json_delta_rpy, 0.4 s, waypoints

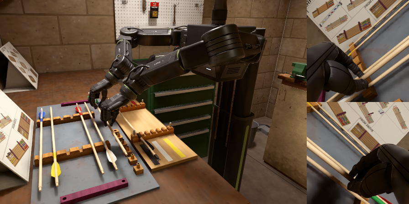R 610 -60 92, 17 0 -99, 99 1 17, 5, tips 13 30 105, 20 47 106, 6 47 105, -8 34 52, -18 33 47. L 609 120 92, 17 0 -99, -99 -1 -17, 0, tips 13 -30 105, 13 -47 106, 6 -36 60, -8 -35 53, -18 -33 48. Base. Camera 762 814 445, -40 -84 -36, -91 42 1

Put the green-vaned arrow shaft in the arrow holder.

{"right": {"position": {"x": -8.4, "y": -1.1, "z": 5.5}, "rotation": {"roll": 0.1, "pitch": -0.4, "yaw": 0.0}, "grip": 0.00, "thumb": {"thumb_x": -0.3, "thumb_y": 4.7, "thumb_z": -1.4}, "index": {"index_x": 0.0, "index_y": -2.9, "index_z": -1.0}, "middle": {"middle_x": -0.2, "middle_y": -2.0, "middle_z": -0.9}, "ring": {"ring_x": -0.1, "ring_y": 0.2, "ring_z": -0.2}, "little": {"little_x": 0.4, "little_y": 0.0, "little_z": -0.2}}, "left": {"position": {"x": -8.6, "y": -1.1, "z": 5.5}, "rotation": {"roll": 0.0, "pitch": -0.4, "yaw": 0.0}, "thumb": {"thumb_x": 0.1, "thumb_y": -3.6, "thumb_z": -1.0}, "index": {"index_x": 0.1, "index_y": 4.3, "index_z": -1.6}, "middle": {"middle_x": 0.0, "middle_y": 0.0, "middle_z": -0.1}, "ring": {"ring_x": 0.0, "ring_y": -0.1, "ring_z": -0.1}, "little": {"little_x": 0.2, "little_y": 0.0, "little_z": -0.1}}, "base": {"forward": -89.3, "left": -13.8, "turn_left": 0.0}}
